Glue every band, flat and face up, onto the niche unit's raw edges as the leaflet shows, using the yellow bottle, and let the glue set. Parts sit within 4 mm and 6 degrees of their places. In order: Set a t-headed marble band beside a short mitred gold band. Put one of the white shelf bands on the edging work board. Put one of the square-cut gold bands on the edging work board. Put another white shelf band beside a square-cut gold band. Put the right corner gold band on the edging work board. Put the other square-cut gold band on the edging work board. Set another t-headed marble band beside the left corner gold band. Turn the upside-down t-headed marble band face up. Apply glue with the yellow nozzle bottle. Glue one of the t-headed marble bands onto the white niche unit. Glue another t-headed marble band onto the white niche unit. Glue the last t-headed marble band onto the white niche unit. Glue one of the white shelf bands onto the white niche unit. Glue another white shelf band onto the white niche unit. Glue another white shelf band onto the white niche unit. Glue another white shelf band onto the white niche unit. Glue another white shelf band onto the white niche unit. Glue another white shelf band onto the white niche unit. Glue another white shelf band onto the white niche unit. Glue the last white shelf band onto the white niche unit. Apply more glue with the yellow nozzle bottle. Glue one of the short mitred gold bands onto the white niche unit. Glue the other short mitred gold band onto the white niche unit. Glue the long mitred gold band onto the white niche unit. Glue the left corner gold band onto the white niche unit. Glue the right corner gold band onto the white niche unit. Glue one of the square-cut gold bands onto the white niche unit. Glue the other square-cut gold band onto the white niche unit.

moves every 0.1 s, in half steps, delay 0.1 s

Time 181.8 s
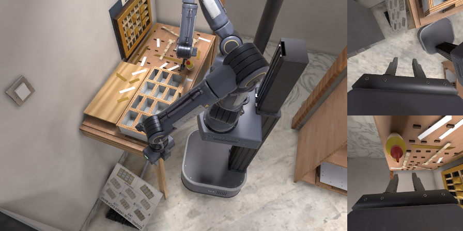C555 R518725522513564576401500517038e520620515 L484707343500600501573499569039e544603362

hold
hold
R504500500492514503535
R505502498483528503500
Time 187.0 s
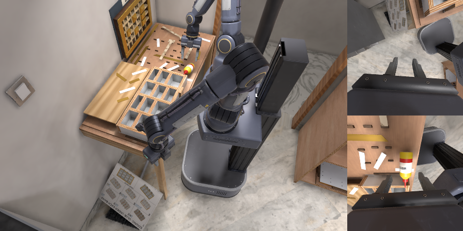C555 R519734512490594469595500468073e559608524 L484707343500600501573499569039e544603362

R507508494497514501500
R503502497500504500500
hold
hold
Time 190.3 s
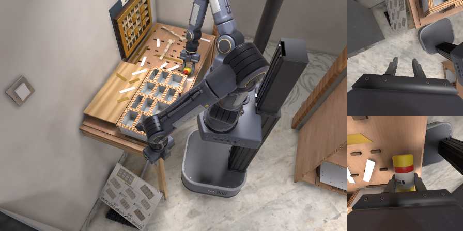C555 R517752506489595472592500461043e540620536 L484707343500600501573499569039e544603362

R496450498507482499500
R494458499510472498500
R495470498510466498500
R492474499512464499500
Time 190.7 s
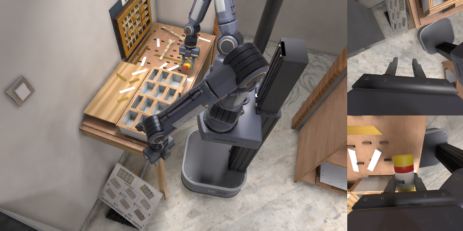C555 R517742505493597475596500473043e546611525 L484707343500600501573499569039e544603362

R490474498513462499500
R488476497513462499500
R488478497513464499500
R486478496513464501500
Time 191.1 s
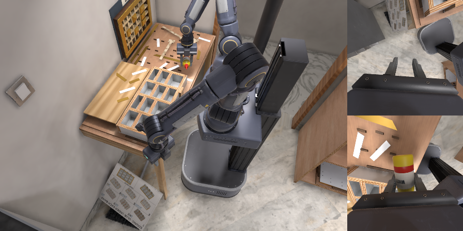C555 R514737505500599483600500501043e547608518 L484707343500600501573499569039e544603362

R483480494512464503500
R480482495512462503500
R480482495512462503500
R479484493512464503500
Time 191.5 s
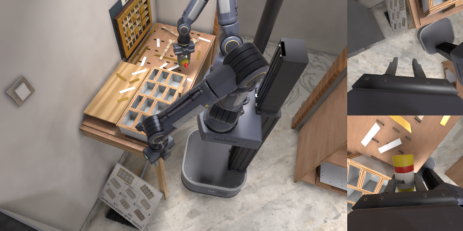C555 R510733504502600493596500527043e548606515 L484707343500600501573499569039e544603362

R476486494511464505500
R476486494510462507500
R477486492510464507500
R477486492509464509500
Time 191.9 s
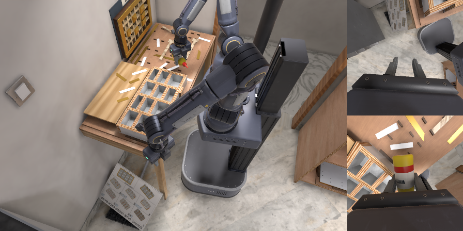C555 R505730503499600502583500555043e547605512 L484707343500600501573499569039e544603362

R475488491509462509500
R475488493508462510500
R475486493508462510500
R475486491508464510500
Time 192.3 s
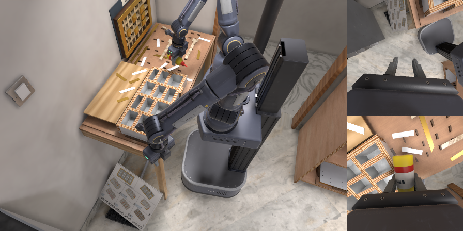C555 R499727501491599507565500576043e547605511 L484707343500600501573499569039e544603362

R474486490508464510500
R474486490506464511500
R475486491505464513500
R476486489505464513500
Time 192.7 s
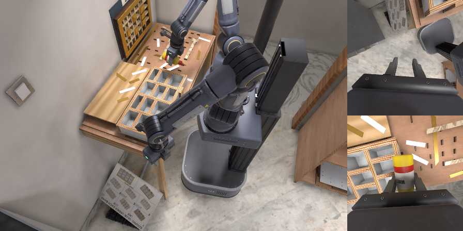C555 R493725499481598509543500590043e548605510 L484707343500600501573499569039e544603362

R476486485503462512500
R477486483503462512500
R479486484503464512500
R480486480501464512500
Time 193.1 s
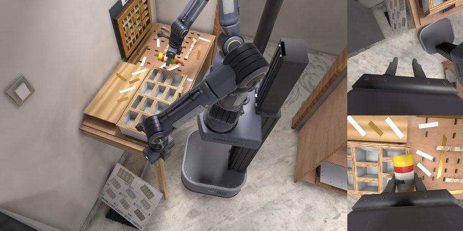C555 R488722496472596506520500598043e550604511 L484707343500600501573499569039e544603362

R483486475501462513500
R488488473499462513500
R493490471499464513500
R496492470498464514500
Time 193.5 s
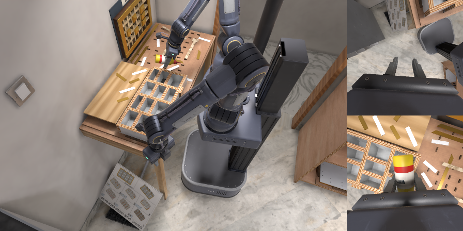C555 R484720491462593496489500599043e552605513 L484707343500600501573499569039e544603362

R501492468496462514500
R506494468497462512500
R510496469495464511500
R512496468494462513500
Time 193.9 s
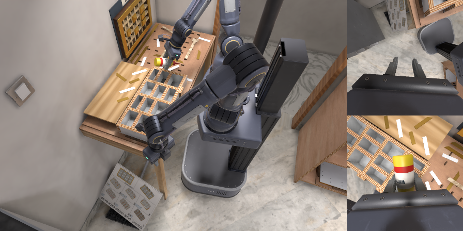C555 R484719484457589483463500593043e553606516 L484707343500600501573499569039e544603362

R514498469492462512500
R516500470493462510500
R518500469493462510500
R518498469491462509500
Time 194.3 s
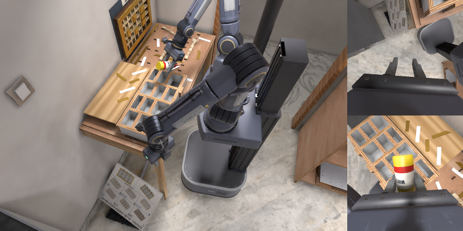C555 R487719477457584467439500579043e554610527 L484707343500600501573499569039e544603362

R518498469491462509500
R518498471490464508500
R520498470490462508500
R519498471490462508500
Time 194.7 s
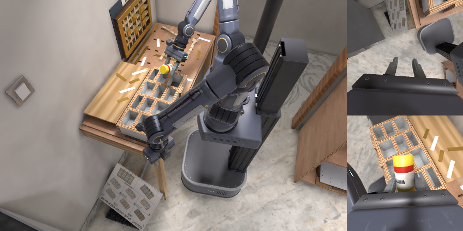C555 R490719471463579451420500560043e553621542 L484707343500600501573499569039e544603362

R519498471488462508500e490580575
R522498470489464506500e488586569
R522498470489462506500e484586559
R522498470488464503500
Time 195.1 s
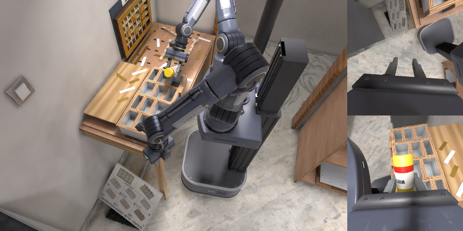C555 R494718465475573436407500537043e551638556 L484707343500600501573499569039e544603362

R522498470488462503500
R526498472488462503500
R527502470488466501500
R534516454492478499500
